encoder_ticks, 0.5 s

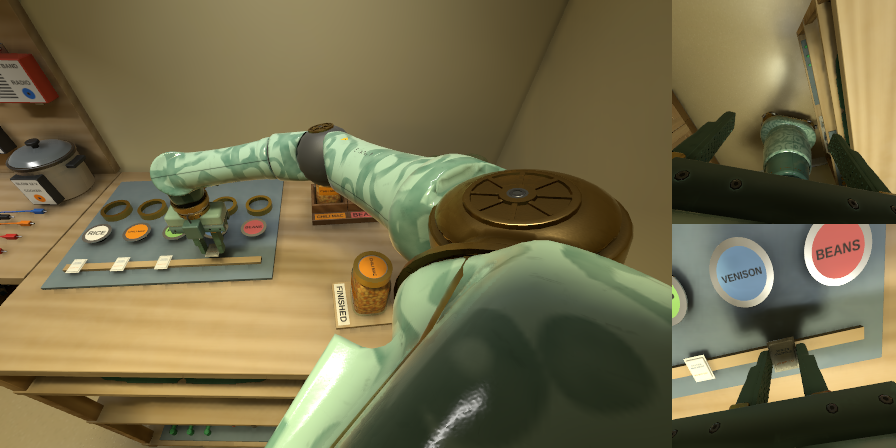R joints 75 37 -85 62 107 -93 110, 565 -311 58, 0 -1 -100, -83 -56 1, 29. L joints 62 -23 20 65 41 -164 66, 570 150 186, -3 0 -100, 0 -100 0, 110. Torso joints 400. Base. Head -59 45. Camera 88 -70 580, 36 -61 -70, -86 -51 0
2904,2465,1081,2752,3261,993,3296,29,2754,1783,2281,2787,2510,180,2802,110,400,0,0,2048,1373,2556

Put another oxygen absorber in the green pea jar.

2906,2716,1100,2985,3303,958,3285,27,2754,1783,2281,2787,2510,181,2802,110,400,0,0,2048,1374,2556
